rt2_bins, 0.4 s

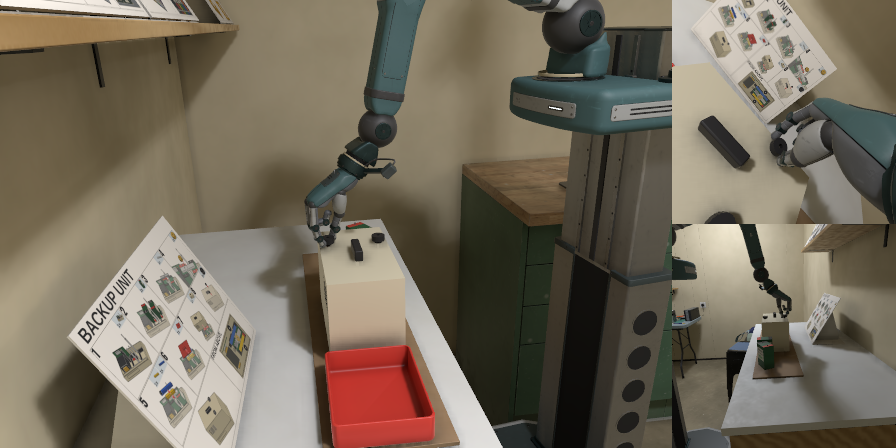R 585 18 187, 0 -2 -100, 100 4 0, 2, tips 1 35 125, 28 61 126, 6 43 70. Camera 785 1007 587, -20 -92 -35, -97 23 -5

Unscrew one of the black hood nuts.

0 128 128 128 128 128 128 222 134 121 128 122 135 128 128 128 128
